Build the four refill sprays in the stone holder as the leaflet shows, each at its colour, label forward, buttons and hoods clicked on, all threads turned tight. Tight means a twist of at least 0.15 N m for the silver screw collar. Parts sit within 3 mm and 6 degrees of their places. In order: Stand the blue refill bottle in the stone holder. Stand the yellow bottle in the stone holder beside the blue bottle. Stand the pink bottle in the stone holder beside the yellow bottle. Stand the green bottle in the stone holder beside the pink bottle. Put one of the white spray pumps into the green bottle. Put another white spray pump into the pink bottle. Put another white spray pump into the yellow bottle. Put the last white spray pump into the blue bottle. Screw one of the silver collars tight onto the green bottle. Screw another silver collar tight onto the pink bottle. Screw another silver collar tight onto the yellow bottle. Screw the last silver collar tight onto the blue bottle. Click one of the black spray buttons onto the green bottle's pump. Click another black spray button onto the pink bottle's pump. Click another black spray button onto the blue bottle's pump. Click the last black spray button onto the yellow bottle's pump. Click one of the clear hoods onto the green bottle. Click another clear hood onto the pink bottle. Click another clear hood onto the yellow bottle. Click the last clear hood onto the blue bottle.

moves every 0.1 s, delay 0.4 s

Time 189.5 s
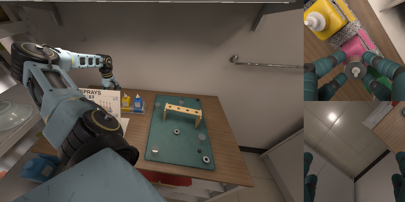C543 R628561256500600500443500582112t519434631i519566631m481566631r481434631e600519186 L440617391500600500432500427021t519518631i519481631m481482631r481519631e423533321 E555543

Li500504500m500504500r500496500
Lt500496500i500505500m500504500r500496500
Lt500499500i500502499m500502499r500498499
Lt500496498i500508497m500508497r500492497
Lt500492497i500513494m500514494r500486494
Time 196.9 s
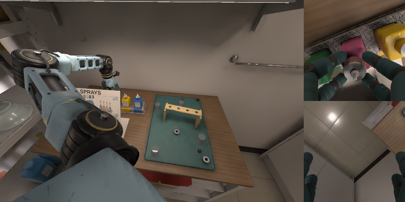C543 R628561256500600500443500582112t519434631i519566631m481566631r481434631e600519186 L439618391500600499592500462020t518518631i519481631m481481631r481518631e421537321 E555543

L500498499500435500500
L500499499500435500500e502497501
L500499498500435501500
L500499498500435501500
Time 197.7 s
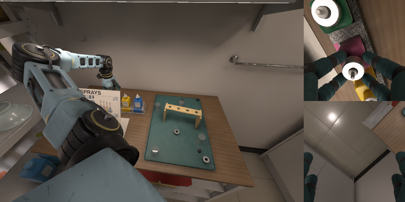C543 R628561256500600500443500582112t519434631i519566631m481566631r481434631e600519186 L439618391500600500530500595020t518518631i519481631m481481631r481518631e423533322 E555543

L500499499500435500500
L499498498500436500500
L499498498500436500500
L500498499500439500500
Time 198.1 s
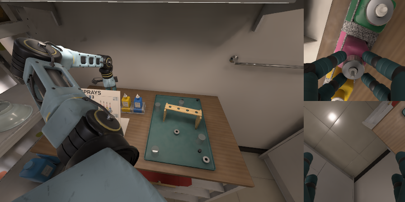C543 R628561256500600500443500582112t519434631i519566631m481566631r481434631e600519186 L440618391500600500464500593020t518518631i519481631m481481631r481518631e424531322 E555543

L500499499500457500500
L500499499500477500500
hold
hold
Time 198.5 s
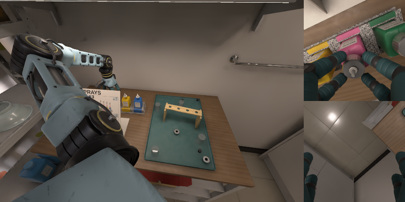C543 R628561256500600500443500582112t519434631i519566631m481566631r481434631e600519186 L439617391500600500409500542020t518518631i519481631m481481631r481518631e426529322 E555543

hold
hold
Lt500495500i500505500m500505500r500495500
hold
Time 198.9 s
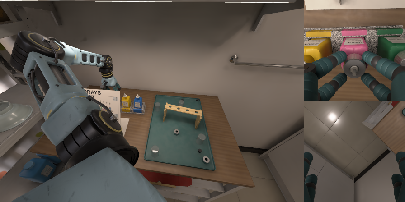C543 R628561256500600500443500582112t519434631i519566631m481566631r481434631e600519186 L440617391500600500401500514020t518518631i519481631m481481631r481518631e427528323 E555543

Lt500495500i500505500r500495500
Lt500501500i500505500m500505500r500495500
Li500505500m500505500r500495500
Li500501500m500505500r500497500
Lt500498499i500502499m500501499r500498499
Lt500493498i500508496m500507497r500492496
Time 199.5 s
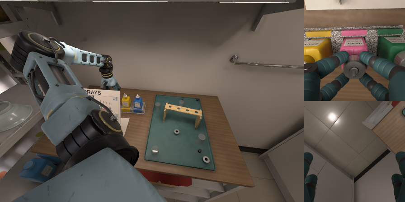C543 R628561256500600500443500582112t519434631i519566631m481566631r481434631e600519186 L440617391500600500401500514012t518514631i519486631m481486631r481514631e427528323 E555543

Lt500489496i500514494m500512494r500486493
Lt500489496i500517493m500516493r500483492
L500499498500511500500i500516493
L500500498500532500500t500495498i500510496m500509496r500490496
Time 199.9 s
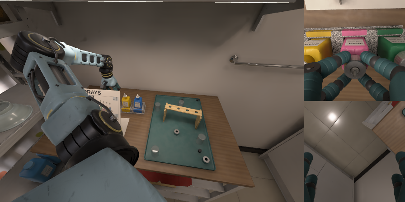C543 R628561256500600500443500582112t519434631i519566631m481566631r481434631e600519186 L440617391500600500401500514012t518516631i519487632m481488631r481513632e427528323 E555543

L500500498500550500500
L500500499500560500500i500511495r500489495e494510498
L499500499500563500500t499494497i500512494m500511495r500487494
L499500499500564500500t499492497i500514494m500512495r500486494
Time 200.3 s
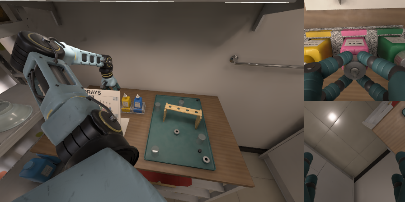C543 R628561256500600500443500582112t519434631i519566631m481566631r481434631e600519186 L440617391500600500401500517005t519511630i519490630m481491630r481510630e427528323 E555543

L500500499500564500500i500515493m500513494r500485493
L500500499501564500500t500492497
L500499499501564499500
L500500499500564500500
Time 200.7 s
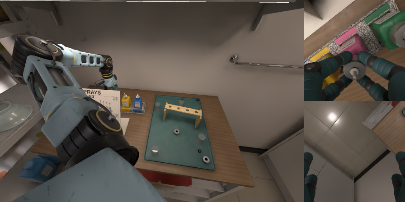C543 R628560256500600500443500582112t519434631i519566631m481566631r481434631e600519187 L440617391500600499439500579005t519512630i519490630m481491630r481511630e425531322 E555543

L500500499500564500500
L500500498500564500500e496507499
L500500499501564500500
L500500499501564500500
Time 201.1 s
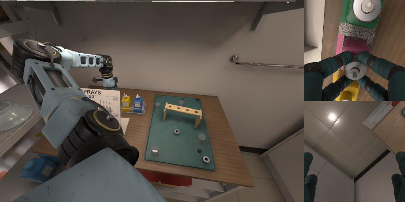C543 R628560256500600500443500582112t519434631i519566631m481566631r481434631e600519187 L440617391500600500501500600005t519511630i519490630m481491630r481510630e424532322 E555543

L499500499501564500500
L499500499500564500500
L500500499500564500500
L500500499500564500500e497507498
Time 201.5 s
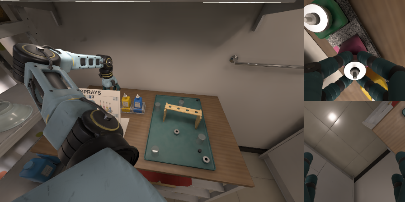C543 R628561256500600500443500582112t519434631i519566631m481566631r481434631e600519187 L440618391500600500577500564005t519511630i519490630m481491630r481510630e422535322 E555543

L500500499500564499500
L500500499500564500500
L500500499501564500500
L500500499501564500500
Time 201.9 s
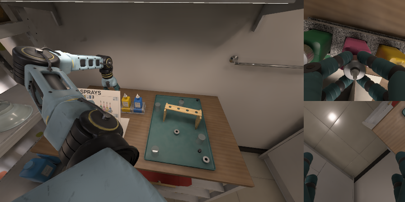C543 R628561256500600500443500582112t519434631i519566631m481566631r481434631e600519187 L440618391500600500600500502005t519511630i519490630m481491630r481510630e422536322 E555543

L500500499500564499500
L500500499500564500500
L500499499500553500500
L500499499500532500500e498506499
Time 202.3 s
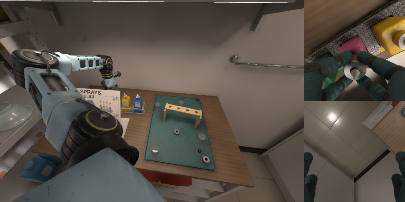C543 R628560256500600500443500582112t519434631i519566631m481566631r481434631e600519187 L440618391500600500573500432005t519511630i519490630m481491630r481510630e421537321 E555543

L500499499500514499500
hold
hold
hold
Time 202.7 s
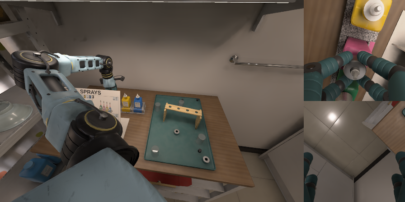C543 R628561256500600500443500582112t519434631i519566631m481566631r481434631e600519187 L440618391500600500509500400005t519511630i519490630m481491630r481510630e421538321 E555543

Lt499494498i501511495m501509496r501489496
Lt500498500i500504499m500503499r500496499
Lt500501500i500499500m500499500r500501500
Lt500503500i500497500m500497500r500503500
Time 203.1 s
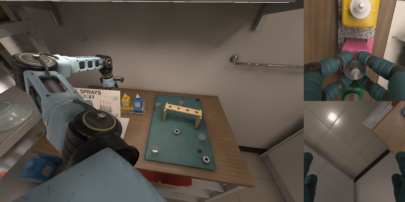C543 R628560256500600500443500582112t519434631i519566631m481566631r481434631e600519186 L440618391500600500496500400007t519512630i519489631m481490630r481511631e420539320 E555543

Lt500504500i500496500m500496500r500504500
hold
Lt500503500i500497500m500497500r500503500
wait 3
L500499498500497500500t500499500
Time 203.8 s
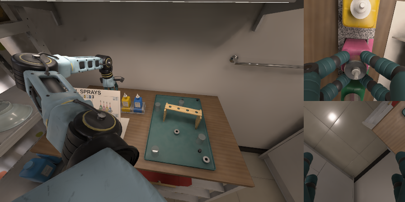C543 R628560256500600500443500582112t519434631i519566631m481566631r481434631e600519186 L440618391501600500496500400014t519516631i519485631m481487630r481515631e420539320 E555543

L500499498500479500500r500501499
L500499498500458500500r500500499
L500499498500443500500i500501500
L499499498500437501500r500499500
L500499499500436500500
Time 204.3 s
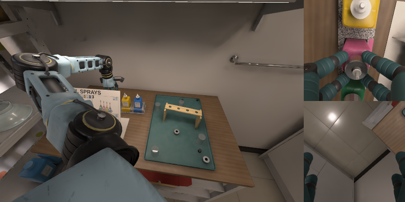C543 R628560256500600500443500582112t519434631i519566631m481566631r481434631e600519186 L440618391501600500499500400017t519517630i519484631m481485630r481516631e420539320 E555543

L500499499500435500500i500499500m500499500r500500501
L499499499500435500500e502497501
L499499498500435500500r500501500
L500499498500435500500i500499500m500499500r500501500
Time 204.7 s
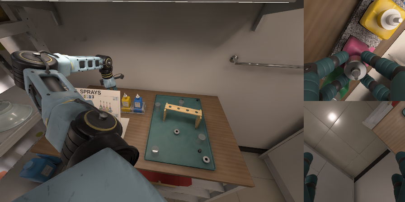C543 R628560256500600500443500582112t519434631i519566631m481566631r481434631e600519186 L440618391500600500560500420015t519516630i519485631m481485630r481516630e421537321 E555543

L500499499500436500500
L500499499500436500500e502498501
L500498499500435500500
L500498498500435500500
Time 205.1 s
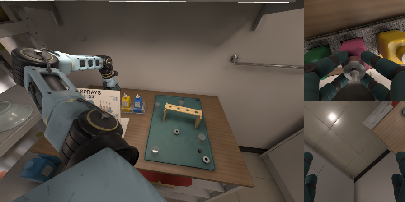C543 R628560256500600500443500582112t519434631i519566631m481566631r481434631e600519186 L440618391500600500599500486016t519516630i519484631m481484630r481516630e422536321 E555543

L500499498500435500500
L500499498500436500500
L500499499500436500500e503497502
L500499499500435500500
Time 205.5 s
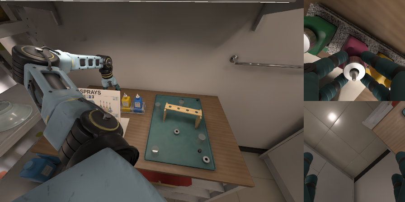C543 R628560256500600500443500582112t519434631i519566631m481566631r481434631e600519186 L440618391501600500586500551017t519516630i519483631m481484630r481517630e422535321 E555543

L500499499499435500500
L499499498499435500500
L500499498500436500500
L500499499500436500500e503497502
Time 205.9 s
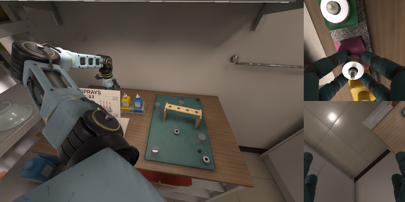C543 R628560256500600500443500582112t519434631i519566631m481566631r481434631e600519186 L440618391500600500526500597017t519516630i519483631m481484630r481517630e423533322 E555543

L500499498500435500500
L500498499500435500500
L499499499500439500500
L500499499500457500500
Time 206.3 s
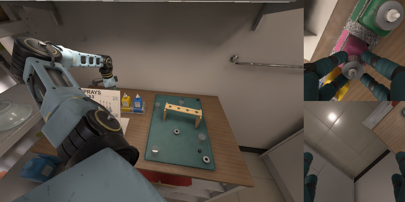C543 R628560256500600500443500582112t519434631i519566631m481566631r481434631e600519186 L440618391500600500451500587017t519516630i519483631m481484630r481517630e425531322 E555543

Lt500501500i500499500m500499500
L500499498500492500500
hold
hold
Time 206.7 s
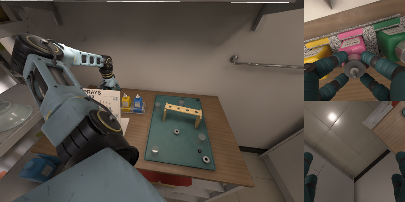C543 R628560256500600500443500582112t519434631i519566631m481566631r481434631e600519186 L440618391500600500404500529017t519516630i519483631m481484630r481517630e426529323 E555543

Lr500501500
L500499499t499497501i500505500m500503501r500497501
hold
Lt500496501m500503501
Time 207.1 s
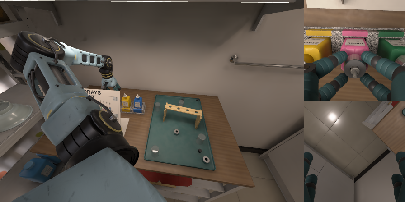C543 R628560256500600500443500582112t519434631i519566631m481566631r481434631e600519186 L440618391500600500400500509018t519517630i519482631m481483630r481517630e427528323 E555543

Lt500495500i500505500m500504500r500495500
Lt500494500i500505500m500505500r500495500
Lt500494500i500501500m500506500r500497500
Lt500497498i500504498m500504498r500496498
Lt500494496i500511495m500510495r500490495
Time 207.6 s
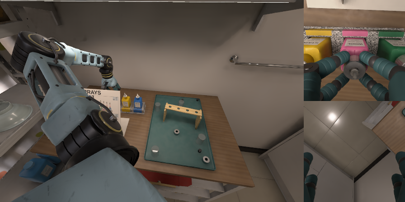C543 R628560256500600500443500582112t519434631i519566631m481566631r481434631e600519186 L440618391500600500400500509012t519514632i519486631m481485631r481514631e427528323 E555543

Lt500490494i500517492m500516492r500484492
hold
L500499498500512500500t500494498i500510496m500510496r500490496
L500499498500532500500
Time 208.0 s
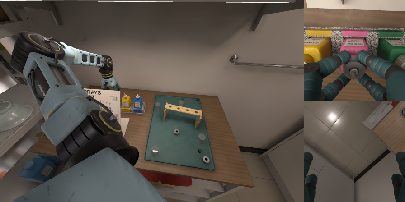C543 R628560256500600500443500582112t519434631i519566631m481566631r481434631e600519186 L440618391500600500400500509007t519511631i519488631m481488631r481512631e427528323 E555543

L500500498500551500500
L499500499500561500500i500511496m500510496r500489496
L499500499500564500500t499493497i500512495m500512495r500487495
L500499499500564500500t499492496i500514494m500513494r500486494e494509498
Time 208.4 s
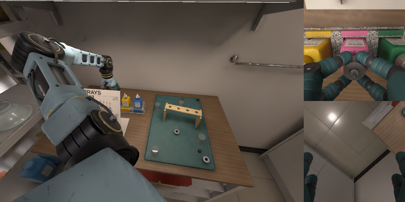C543 R628560256500600500443500582112t519434631i519566631m481566631r481434631e600519186 L440618391500600500401500516004t519510630i519489630m481489630r481511630e427528323 E555543

L500499499501565500500t499491496i500515493m500514494r500485493
L500499498501565500500
L500500498500565500500
L500500498500565500500
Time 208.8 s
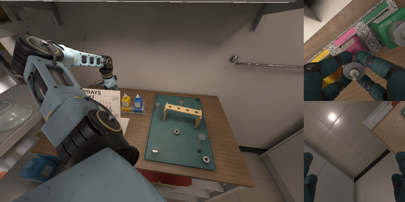C543 R628561256500600500443500582112t519434631i519566631m481566631r481434631e600519186 L440618391500600499443500582004t519510630i519489631m481489630r481511631e425531323 E555543

L500499499500565500500
L500499499500564500500
L499499499501564500500e496508499
L499499499501565500500
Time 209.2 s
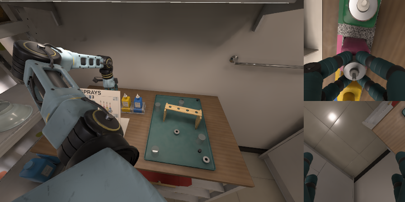C543 R628561256500600500443500582112t519434631i519566631m481566631r481434631e600519186 L440619391500600500518500598003t519509630i519490630m481490630r481511630e423533322 E555543

L500499498501565499500
L500499499500565500500
L500500499500565500500
L500499499500565500500
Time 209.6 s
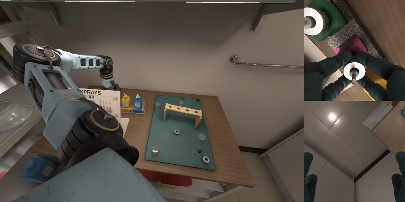C543 R628561256500600500443500582112t519434631i519566631m481566631r481434631e600519186 L440618391500600500581500558003t519509630i519490630m481490630r481511630e422535321 E555543

L500499499501565500500
L499499499501564500500
L499499499501564499500e497507499
L500499498500565499500
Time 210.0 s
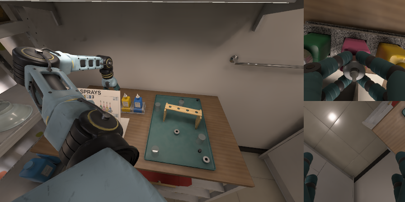C543 R628561256500600500443500582112t519434631i519566631m481566631r481434631e600519186 L440619391500600499600500494003t519509630i519490630m481490630r481511630e422536321 E555543

L500500498500565500500
L500500499500565500500
L500499499500553500500
L500499499500533500500
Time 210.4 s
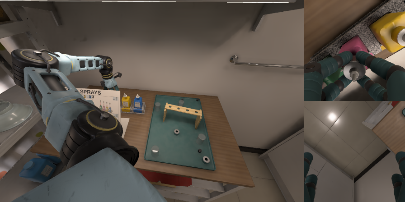C543 R628560256500600500443500582112t519434631i519566631m481566631r481434631e600519186 L440618391500600500567500426003t519509630i519490630m481490630r481510630e421537321 E555543

hold
Lt499493497i500512495m500511495r500488495
Lt499495498i500510496m500509496r500490496
hold
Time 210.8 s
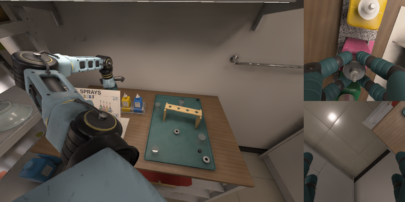C543 R628560256500600500443500582112t519434631i519566631m481566631r481434631e600519186 L439619391500600500503500400003t519509630i519490630m481490630r481510630e420539321 E555543

Lt500496498i500507497m500507497r500493497
Lt500498499i500503499m500503499r500497499
Lt500501500i500499500m500499500r500501500
Lt500503500i500497500m500497500r500503500
Lt500505500i500495500m500495500r500505500
Lt500507500i500494500m500494500r500506500
Lt499507500i500493500m500493500r500507500
Li500496500m500496500
